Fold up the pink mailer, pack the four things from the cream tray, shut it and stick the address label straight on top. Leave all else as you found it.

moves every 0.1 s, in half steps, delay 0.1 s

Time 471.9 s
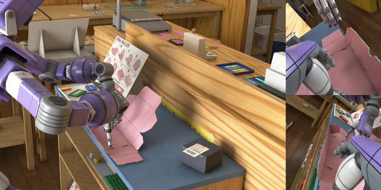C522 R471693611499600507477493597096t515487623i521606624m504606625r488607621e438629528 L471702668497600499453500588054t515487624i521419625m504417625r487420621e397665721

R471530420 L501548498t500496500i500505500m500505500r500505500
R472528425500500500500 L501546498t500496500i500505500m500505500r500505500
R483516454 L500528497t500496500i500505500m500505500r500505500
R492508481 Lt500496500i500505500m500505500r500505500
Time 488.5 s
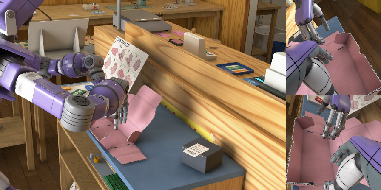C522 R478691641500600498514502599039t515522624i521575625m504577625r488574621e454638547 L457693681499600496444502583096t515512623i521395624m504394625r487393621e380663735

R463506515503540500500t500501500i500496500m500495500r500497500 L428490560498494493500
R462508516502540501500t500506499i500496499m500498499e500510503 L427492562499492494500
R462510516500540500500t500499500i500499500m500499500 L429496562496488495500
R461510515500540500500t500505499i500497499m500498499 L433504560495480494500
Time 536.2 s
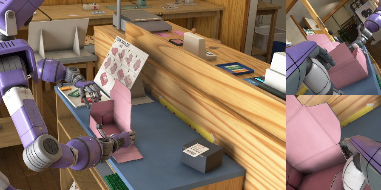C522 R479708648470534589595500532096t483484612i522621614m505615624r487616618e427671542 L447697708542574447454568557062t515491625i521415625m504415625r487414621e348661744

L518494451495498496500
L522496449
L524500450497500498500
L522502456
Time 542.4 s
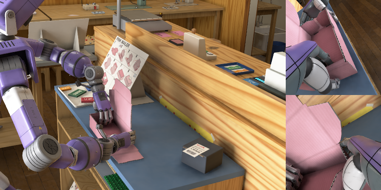C522 R479709648470534589595500532096t483484612i522621614m505615624r487616618e426671543 L458712689493599512446486583008t516462622i521441624m504437623r487426621e389643741

Lt502486495i500506498m500502500r500502500
Lt502485495i500507498m500503500r500503500
L501500498t502484494i499508497m500503499
Lt502483493i499510497m500504499r500503500
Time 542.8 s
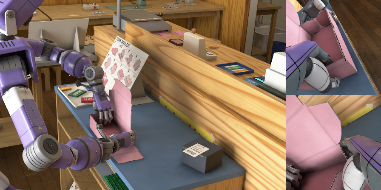C522 R479709648470534589595500532096t483484612i522621614m505615624r487616618e427671542 L458712689493599512446486583006t516461622i521442624m504438624r488430621e389643741

Lt502481492i499511496r500503500
Lt503480491m500505498
Lt503479491i500512496r500503499
Lt503478490m501506498r500503499
Lt504476489i499513495
Lt504475488i499514494m501507497r500502500
Lt504474487i499515494m500507497
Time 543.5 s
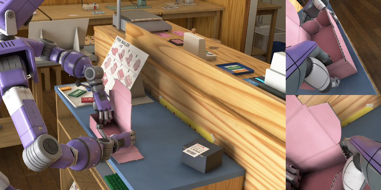C522 R479709648470534589595500532096t483484612i522621614m505615624r487616618e427671542 L458712689493599512446486583005t516461623i521442624m505439624r488435620e388644741

Lt504473487i499516494m500508497r500502500
L500500497503500502500t504472486r500502500
L501504496511500509500t504471485i498517493r500502500
L502506497520500513500t505470484m500508496r500502500
L502504497523500516500
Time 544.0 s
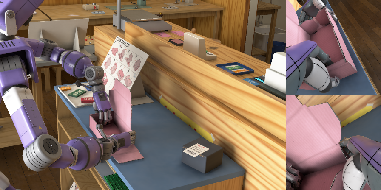C522 R479709648470534589595500532096t483484612i522621614m505615624r487616618e427671543 L457712689489598517447480582005t515461623i520443625m504440624r488437621e392643739

L501506498523500516500t506468482i500518492m500509496r500503500
Lt506466481
L500504503508498503500
L499504504
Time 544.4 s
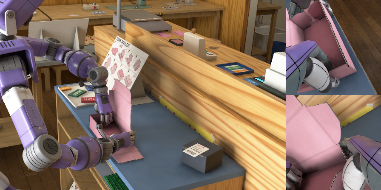C522 R479709648470534589595500532096t483484612i522621614m505615624r487616618e427671543 L457712689482594528449467580006t514462623i517443624m504439623r487438621e397641736

hold
L500502503502500501500t505476489i503513495m501506498
L500500503495500496500t501494498i501503499m500502499r500501500
L500496503489500494500t500501500i499499500m500499500r500499500
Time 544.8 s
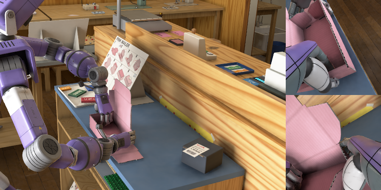C522 R479709648470534589595500532096t483484612i522621614m505615624r487616618e426671543 L458712689483595527449468580006t514462623i519443624m504439624r487438621e396641737

L499490502486500492500t499501500i498499500m500498500r500498500
L500482503483500489500t500501500i499498500m500497500r500497500
L500464503480500487500t500502500i499498500m500497500r500497500
L499448504477502484500t501509500i500493500m500493501r500493500e461486528
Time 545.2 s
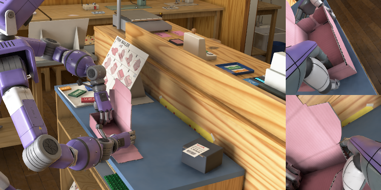C522 R479709648471534589595500531096t484484612i522621614m505615624r487616618e426671543 L458710689490598516448481583012t513465624i517440625m504437624r487436621e390642741

L498440509478508486500t501513500i501489500m500492501r500493500
L495442516483514489500i504488500m500494501r500496500
L489454524486514495500t501505501i504494501m500498501
L487468530492510497500t501500501i503500501
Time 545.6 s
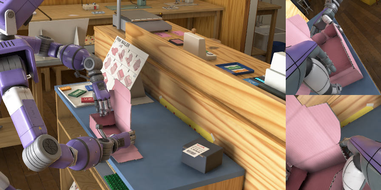C522 R479709648470534589595500532096t484484612i522621614m505615624r487616618e426671543 L457698691499600503453497588034t514477624i519428625m504429625r487429621e383639746

L491484521
hold
L500500500
hold
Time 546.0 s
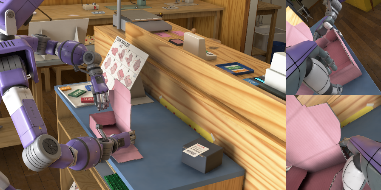C522 R479709648470534589595500532096t483484612i522621614m505615624r487616618e426671543 L456695694501600500455500589032t515477625i521429626m504429625r487429621e381639747

L500502500
L502508501
L502514501
L500518503
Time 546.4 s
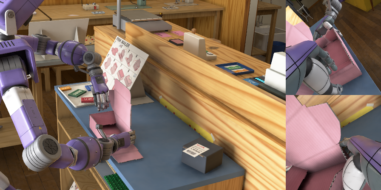C522 R479709648470534589595500532096t483484612i522621614m505615624r487616618e426671543 L456696694500600500455500589032t515477625i521429626m504429625r487429621e381639747

L500518500
L500520500
L500522500i500499500
L499526502
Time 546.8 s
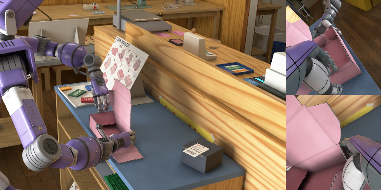C522 R479709648470534589595500532096t483484612i522621614m505615624r487616618e426671543 L456698694501600500455501589030t515477625i521432625m504431625r487429621e381641746

L498528503i500497501
L496530505i500496501m500496502
L496532505i500495502
Li500494502m500495503
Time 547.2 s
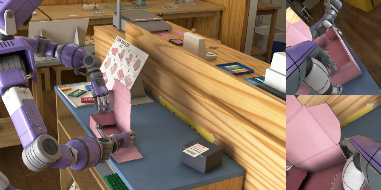C522 R479709648470534589595500532096t483484612i522621614m505615624r487616618e426671543 L456699694502600498455502589029t515477625i521433624m504433624r487429621e381641746

L496532505i500493502m500494503
Li500492502m500493503
Li499491503m500492504
Li499490503
Lm500491504
Li499489503m500491504
L498530503t500503500i499486502m500487504r500497501
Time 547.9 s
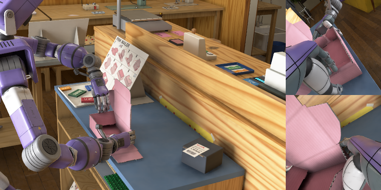C522 R479709648470534589595500532096t483484612i522621614m505615624r487616618e426671543 L456698694502600498455503589029t515477625i521433625m504432624r487429621e380641746

L498518503t500508500i499478501m500480503r500491501
L498506503t500514500i499470499m500475502r500486500
L498494499t500513500i498468498m501472501r500488500
L501486493499500502500i500493499m500471500
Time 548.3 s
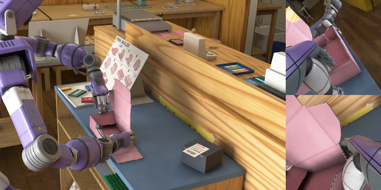C522 R479709648470534589595500532096t483484612i522621614m505615624r487616618e426671543 L456698695501600499455501589065t515489625i520405625m504412627r487417622e380641746

L505490491491496495500i501508501m500495499e492498504
L506500489483492489500i501512501m499509499e481510505
L505508486477490487500m500513500e475522503
L508510483475490486500i500503500m500508500
